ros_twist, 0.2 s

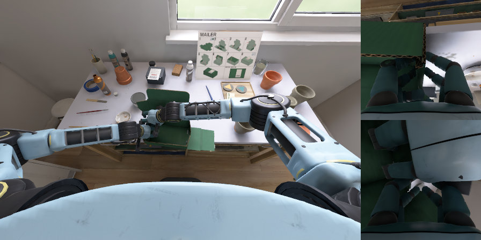R 433 182 853, 24 69 -69, -10 72 68, 3, tips 19 -10 131, 19 10 131, -19 10 131, -19 -10 131. L 400 182 787, 42 -8 -91, 11 99 -4, 5, tips 18 12 128, 19 -9 127, -19 -10 127, -19 11 128. Base. Head 1 59. Camera 119 2 1395, 51 1 -86, 1 -100 0

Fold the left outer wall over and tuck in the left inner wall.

right_twist: {linear: {x: 0.003, y: -0.005, z: -0.033}, angular: {x: 0.00, y: 0.00, z: 0.00}}
right_gripper: {position: 0.004}
right_thumb: {thumb_x: 0.000, thumb_y: 0.000, thumb_z: 0.000}
right_index: {index_x: 0.000, index_y: 0.000, index_z: 0.000}
right_middle: {middle_x: 0.000, middle_y: 0.000, middle_z: 0.000}
right_ring: {ring_x: 0.000, ring_y: 0.000, ring_z: 0.000}
left_twist: {linear: {x: 0.000, y: 0.000, z: 0.000}, angular: {x: 0.00, y: 0.00, z: 0.00}}
left_gripper: {position: 0.000}
left_thumb: {thumb_x: 0.000, thumb_y: 0.000, thumb_z: 0.000}
left_index: {index_x: 0.000, index_y: 0.000, index_z: 0.000}
left_middle: {middle_x: 0.000, middle_y: 0.000, middle_z: 0.000}
left_ring: {ring_x: 0.000, ring_y: 0.000, ring_z: 0.000}
cmd_vel: {linear: {x: 0.000, y: 0.000}, angular: {z: 0.00}}
head: {pan: 0.00, tilt: 0.00}
